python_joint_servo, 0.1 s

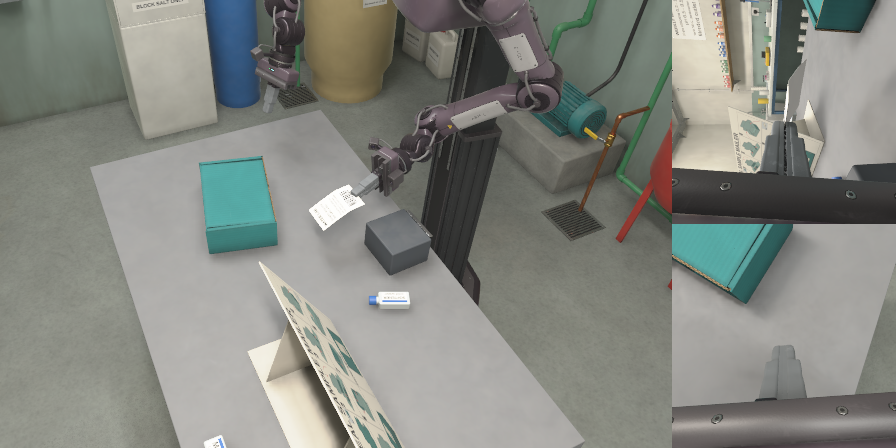R joints 41 54 -78 109 -40 -37 87, 429 -138 153, 34 21 -91, 52 -85 0, 0. L joints -37 11 -34 91 67 20 -65, 305 244 147, 89 44 -13, -14 -3 -99, 0. Torso joints 933. Base. Camera 702 1256 1118, -23 -67 -70, -96 29 3
right.servo_j([0.712, 0.937, -1.358, 1.910, -0.698, -0.653, 1.516])
right.gripper.move(0.000)
left.servo_j([-0.650, 0.184, -0.601, 1.581, 1.173, 0.348, -1.141])
left.gripper.move(0.000)
torso.move(0.933)
base.move(0.000, 0.000, 0.000)

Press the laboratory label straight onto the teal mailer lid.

right.servo_j([0.711, 0.940, -1.359, 1.915, -0.696, -0.656, 1.516])
left.servo_j([-0.653, 0.185, -0.602, 1.582, 1.174, 0.351, -1.139])
